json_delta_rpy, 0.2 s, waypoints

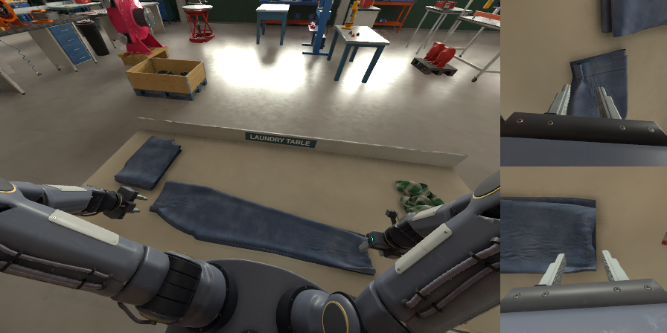R 312 -401 898, 0 2 -100, 0 -100 -2, 60. L 295 543 943, 42 0 -91, 88 -26 41, 44. Base. Head 11 49. Camera 48 16 1583, 65 13 -75, 20 -98 0

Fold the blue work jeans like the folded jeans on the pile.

{"right": {"position": {"x": -5.3, "y": 0.5, "z": 11.7}, "rotation": {"roll": -1.0, "pitch": -0.1, "yaw": 0.0}, "grip": 0.54}, "left": {"position": {"x": -0.3, "y": 0.4, "z": -0.5}, "rotation": {"roll": 0.1, "pitch": -0.4, "yaw": -0.1}}, "base": {"forward": 0.4, "left": -0.1, "turn_left": 0.0}}
